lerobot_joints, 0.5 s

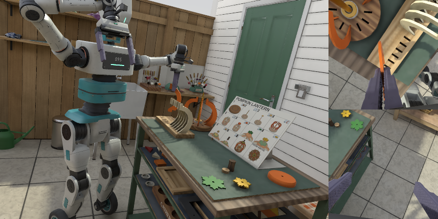R joints 153 51 -112 113 107 -90 66, 442 -252 401, 49 -9 -87, -17 -99 0, 128. L joints 123 78 -99 122 109 -105 59, 334 342 239, 0 -1 -100, 22 -98 1, 5. Torso joints 402. Base. Camera 1191 -903 459, -57 78 -24, 77 61 16
{"right_j1.pos": 152.6, "right_j2.pos": 51.2, "right_j3.pos": -112.3, "right_j4.pos": 113.1, "right_j5.pos": 107.2, "right_j6.pos": -90.4, "right_j7.pos": 65.8, "right_grip.pos": 100, "left_j1.pos": 123.0, "left_j2.pos": 77.7, "left_j3.pos": -99.0, "left_j4.pos": 122.4, "left_j5.pos": 109.0, "left_j6.pos": -105.5, "left_j7.pos": 59.4, "left_grip.pos": 4, "t1.pos": 402.3, "forward.pos": 0.0, "left.pos": 0.0, "turn_left.pos": 0.0}

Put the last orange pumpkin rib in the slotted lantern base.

{"right_j1.pos": 152.5, "right_j2.pos": 51.1, "right_j3.pos": -112.3, "right_j4.pos": 113.0, "right_j5.pos": 107.3, "right_j6.pos": -90.4, "right_j7.pos": 65.7, "right_grip.pos": 100, "left_j1.pos": 119.3, "left_j2.pos": 73.6, "left_j3.pos": -100.4, "left_j4.pos": 109.3, "left_j5.pos": 103.6, "left_j6.pos": -103.6, "left_j7.pos": -10.7, "left_grip.pos": 0, "t1.pos": 402.1, "forward.pos": 0.0, "left.pos": 0.0, "turn_left.pos": 0.0}
